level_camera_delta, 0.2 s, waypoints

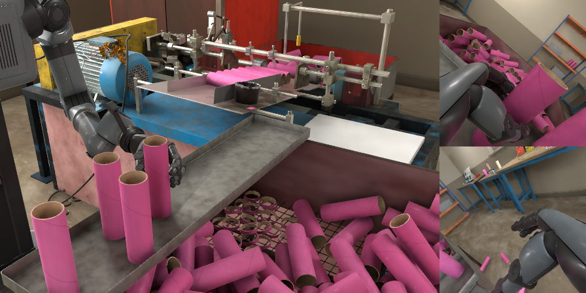R -595 475 698, 88 45 -12, -18 8 -98, 96, tips 17 -13 122, 29 106 123, 6 107 125, -18 107 121. L -133 512 885, 11 26 -96, -99 -1 -12, 46, tips 17 -12 124, 26 -73 125, 6 -75 125, -15 -74 121. Base. Camera 847, 0 45 89, 100 1 0

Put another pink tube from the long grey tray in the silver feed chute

R500500500 L500492502500500500485t501483498i499511498m500505499r500502499 B500500500
